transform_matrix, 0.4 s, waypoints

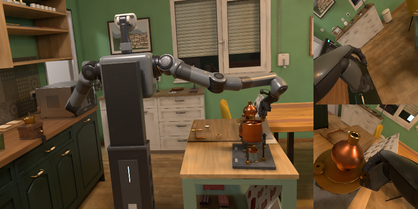R 178 -756 1008, -2 19 -98, 99 12 0, 18, tips 16 30 123, 25 65 124, 6 64 124, -13 40 66. L 521 351 1168, 0 0 -100, -100 9 0, 17, tips 17 -23 108, 26 -69 109, 6 -44 75, -13 -40 67. Base. Camera -1575 -388 1464, 97 15 -20, 13 -99 -8
right matrix: -0.119 0.993 -0.020 0.178 0.974 0.120 0.192 -0.756 0.193 0.003 -0.981 1.008; gripper: 0.018; thumb: 0.016 0.030 0.123; index: 0.025 0.065 0.124; middle: 0.006 0.064 0.124; ring: -0.013 0.040 0.066
left matrix: -0.087 -0.996 -0.003 0.521 -0.996 0.087 0.002 0.351 -0.002 0.003 -1.000 1.168; gripper: 0.017; thumb: 0.017 -0.023 0.108; index: 0.026 -0.069 0.109; middle: 0.006 -0.044 0.075; ring: -0.013 -0.040 0.067
base: 0.000 0.000 0.000

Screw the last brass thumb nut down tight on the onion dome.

right matrix: 0.529 0.828 0.187 0.177 0.781 -0.561 0.273 -0.755 0.331 0.002 -0.944 1.011; gripper: 0.003; thumb: 0.018 0.044 0.119; index: 0.024 0.058 0.123; middle: 0.006 0.057 0.122; ring: -0.013 0.040 0.064
left matrix: -0.089 -0.996 -0.002 0.521 -0.996 0.089 0.002 0.352 -0.002 0.002 -1.000 1.167; ring: -0.013 -0.040 0.066
